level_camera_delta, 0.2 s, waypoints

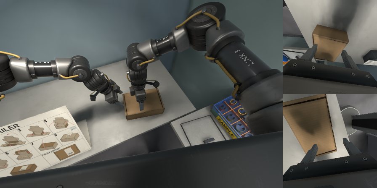R -9 599 335, 3 99 -15, 21 -16 -97, 83. L -114 606 359, 42 90 9, -21 0 98, 80. Base. Head -9 57. Camera 757, 0 84 54, 100 0 0

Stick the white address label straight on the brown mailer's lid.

R500501502500500500501 L499501502500500500500 B500500500
